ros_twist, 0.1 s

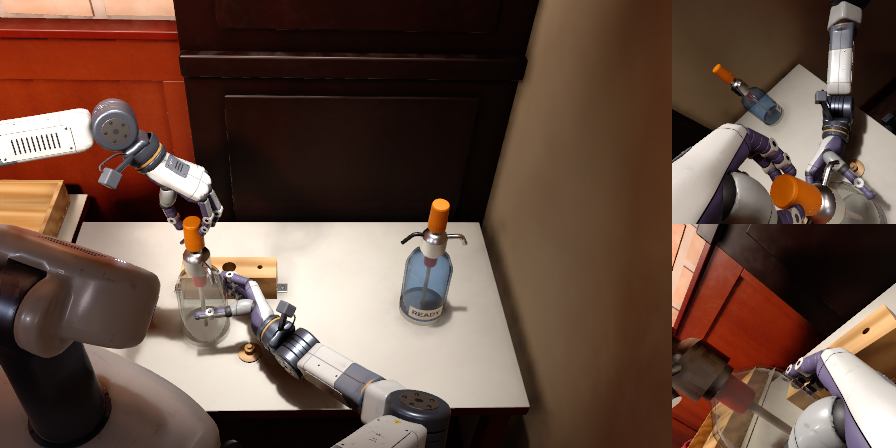R 512 187 871, -34 94 0, 94 34 0, 89, tips 16 -8 124, 20 97 127, 4 96 126, -13 96 123, -28 104 102. L 507 198 1057, 0 0 -100, -37 93 0, 26, tips 15 -26 124, 24 -66 126, 6 -68 125, -10 -43 56, -22 -42 51. Base. Camera -170 -382 1884, 66 30 -69, 44 -90 4

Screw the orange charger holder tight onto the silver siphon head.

right_twist: {linear: {x: 0.000, y: 0.000, z: 0.000}, angular: {x: 0.00, y: 0.00, z: 0.00}}
right_gripper: {position: 0.074}
right_thumb: {thumb_x: -0.012, thumb_y: 0.000, thumb_z: 0.000}
right_index: {index_x: 0.008, index_y: -0.009, index_z: 0.000}
right_middle: {middle_x: 0.000, middle_y: 0.000, middle_z: 0.000}
right_ring: {ring_x: 0.009, ring_y: 0.007, ring_z: -0.006}
right_little: {little_x: 0.000, little_y: 0.000, little_z: 0.000}
left_twist: {linear: {x: 0.004, y: 0.003, z: -0.001}, angular: {x: -0.04, y: -0.03, z: -2.03}}
left_gripper: {position: 0.011}
left_thumb: {thumb_x: 0.000, thumb_y: 0.000, thumb_z: 0.000}
left_index: {index_x: 0.000, index_y: 0.000, index_z: 0.000}
left_middle: {middle_x: 0.000, middle_y: 0.000, middle_z: 0.000}
left_ring: {ring_x: 0.000, ring_y: 0.000, ring_z: 0.000}
left_little: {little_x: 0.000, little_y: 0.000, little_z: 0.000}
cmd_vel: {linear: {x: 0.000, y: 0.000}, angular: {z: 0.00}}
